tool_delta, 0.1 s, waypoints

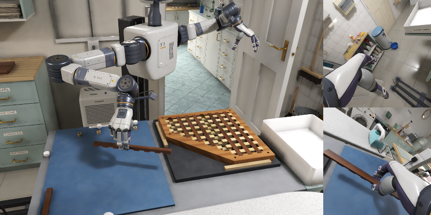R -129 598 807, 1 99 -13, -19 -12 -97, 14, tips 15 32 125, 24 61 125, 6 61 125, -10 43 56, -22 42 51. L 465 421 1464, 0 100 0, -95 0 31, 96, tips 15 12 123, 21 -106 124, 4 -106 125, -13 -107 122, -28 -104 102. Base. Camera 700, 0 48 88, 100 -1 0

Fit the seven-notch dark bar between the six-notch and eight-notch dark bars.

R541472498498505471487t501514496i499494498m499495498r500500500l500500500 L500500500 B500500500
